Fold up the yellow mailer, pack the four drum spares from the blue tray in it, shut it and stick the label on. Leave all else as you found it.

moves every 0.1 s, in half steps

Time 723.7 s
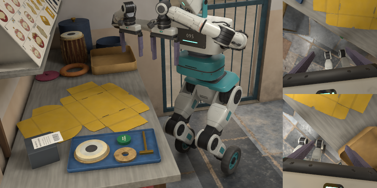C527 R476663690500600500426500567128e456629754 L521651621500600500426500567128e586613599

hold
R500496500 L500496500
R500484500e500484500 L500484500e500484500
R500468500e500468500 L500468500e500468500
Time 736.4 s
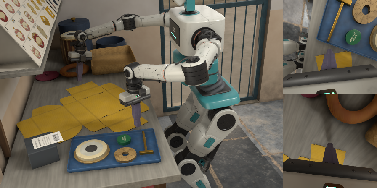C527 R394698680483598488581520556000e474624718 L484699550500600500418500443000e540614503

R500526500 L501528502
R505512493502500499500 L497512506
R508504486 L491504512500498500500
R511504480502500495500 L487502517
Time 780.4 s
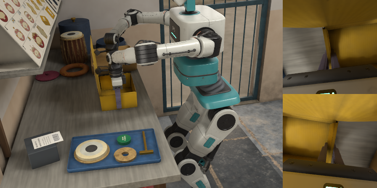C527 R451695658500600499485501599018e478619729 L460700599499600500485500599009e499608539

R498526501
R500534496
R499542494
R502546495
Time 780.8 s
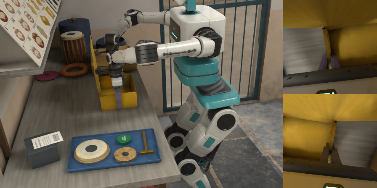C527 R451697659499600500485500599009e478619728 L460700599499600500485500599009e498608539

R502544495e497512490
R503542494
R503540494
hold
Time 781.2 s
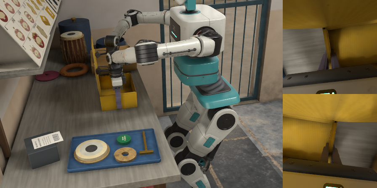C527 R451699659498600500485499599010e477619728 L460700599499600500485500599009e498608539

hold
R504524495
R504518495
hold
hold
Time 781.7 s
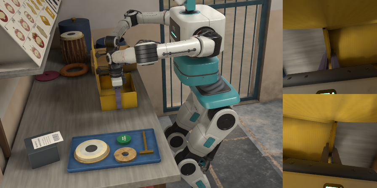C527 R451699659498600500485499599009e477620728 L460700598499600500485500599009e498608539

R504512495500500496525 L503514498500498496525
R504506495 L502508499
R504500495 L503502498
R502496496 L500494500
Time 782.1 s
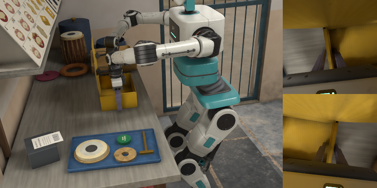C527 R451699658500600500485500599034e477620728 L460700598501600500484501599034e498608539

R502490499 L499488503
R500484500 L499482503
R500450500 L500450500
R500416500 L502414499
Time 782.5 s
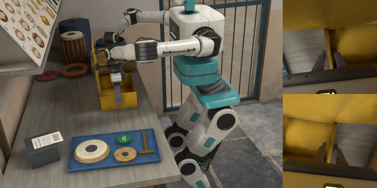C527 R451691658500600500485500599034e478617728 L460691598501600500484500599034e499605538

R500404504 L508404493
R500412516 L516416479500494500500
R495432544 L540446452500476500500
R493452573 L561476426500458500500
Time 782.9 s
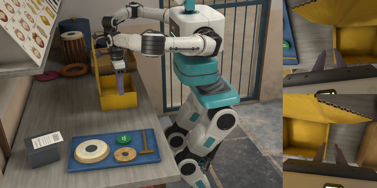C527 R450673666500600500485500599034e480609733 L466675591500600500472500596034e506597531

R493464589 L571492411499452498500e578490419
R493468594e546488561 L572500404499450498500e587496423
R493470596502498499500 L564506402501448497500
R492470587 L555510398501446497500
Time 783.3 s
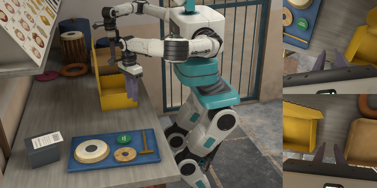C527 R449666686500600500484500599034e490607746 L481675569500600501437499578034e525597513

R494484554 L542516391499444498500
R498496517 L533522387499444498500
L525526387499444498500
R499502498 L523526386499442498500e580530475
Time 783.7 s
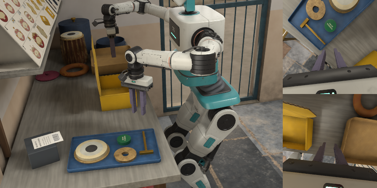C527 R448664691500600500484500599034e494607750 L488680545500600501410500544034e547605502

L520526385499442498500
L517526384497442499500
L518528386497444499500
L518524393497448499500
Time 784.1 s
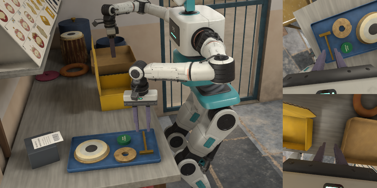C527 R448664691500600500484500599034e493607750 L492686519500600501400500501034e562611498

L511514434497468499500
L503504480498490501500
hold
L498500501
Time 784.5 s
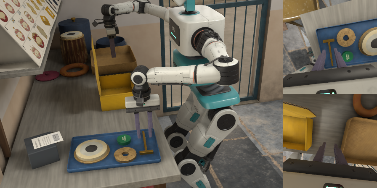C527 R448664691500600500484500599034e493607750 L493687514500600501400500491034e566613498

hold
hold
L500498500
L502498499
hold
